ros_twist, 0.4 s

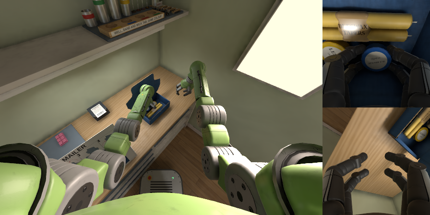R 682 -160 1031, 17 20 -96, 1 98 21, 32, tips 19 -24 146, 18 24 147, -18 24 147, -18 -24 146. L 628 124 884, 11 13 -99, -76 65 0, 37, tips 19 26 146, 18 -27 146, -18 -29 146, -18 29 146. Base. Head 0 55. Camera 108 -1 1654, 57 0 -82, 0 -100 0

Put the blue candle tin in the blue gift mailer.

right_twist: {linear: {x: 0.000, y: 0.000, z: 0.000}, angular: {x: 0.00, y: 0.00, z: 0.00}}
right_gripper: {position: 0.032}
right_thumb: {thumb_x: 0.000, thumb_y: 0.000, thumb_z: 0.000}
right_index: {index_x: 0.000, index_y: 0.000, index_z: 0.000}
right_middle: {middle_x: 0.000, middle_y: 0.000, middle_z: 0.000}
right_ring: {ring_x: 0.000, ring_y: 0.000, ring_z: 0.000}
left_twist: {linear: {x: 0.000, y: 0.000, z: 0.000}, angular: {x: 0.00, y: 0.00, z: 0.00}}
left_gripper: {position: 0.038}
left_thumb: {thumb_x: 0.000, thumb_y: 0.028, thumb_z: 0.007}
left_index: {index_x: -0.003, index_y: -0.040, index_z: 0.010}
left_middle: {middle_x: -0.003, middle_y: -0.044, middle_z: 0.014}
left_ring: {ring_x: -0.003, ring_y: 0.042, ring_z: 0.011}
cmd_vel: {linear: {x: 0.000, y: 0.000}, angular: {z: 0.000}}
head: {pan: 0.00, tilt: 0.00}
